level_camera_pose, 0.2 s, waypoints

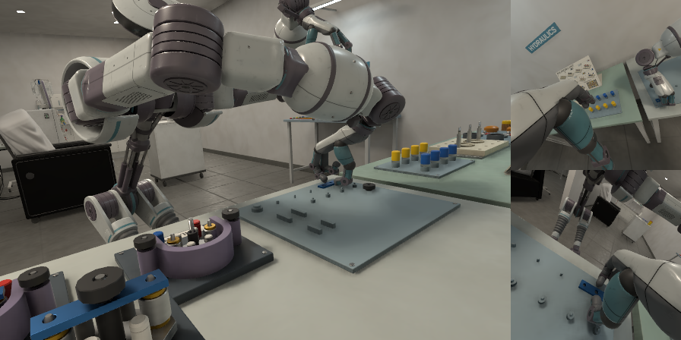R 191 239 797, -3 100 3, -61 -4 79, 11, tips 24 36 133, 26 80 135, 9 54 93. L 248 -106 1103, 0 100 0, -83 0 55, 119, tips 22 14 152, 30 -130 154, 6 -130 154. Camera 241, -2 23 97, 100 7 0
R548560449497600503439496579011t500500500i500500500m500500500 L562473526500600500417500555119t500500500i500500500m500500500

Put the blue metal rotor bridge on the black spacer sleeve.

R548560449497600503439496579007t500501500i500496500
